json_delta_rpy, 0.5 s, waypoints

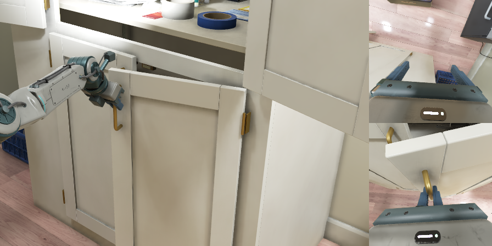R 518 -438 811, 67 -1 -74, -1 -100 0, 11. L 599 240 736, 0 0 -100, 0 100 0, 110. Camera -563 -1242 1406, 79 42 -44, 48 -88 3

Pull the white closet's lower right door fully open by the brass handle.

{"right": {"position": {"x": -88.8, "y": -32.7, "z": 0.6}, "rotation": {"roll": 0.3, "pitch": 0.3, "yaw": 14.0}, "grip": 0.00}, "left": {"position": {"x": -0.3, "y": -0.8, "z": 0.6}, "rotation": {"roll": 0.0, "pitch": -0.1, "yaw": 0.0}}}
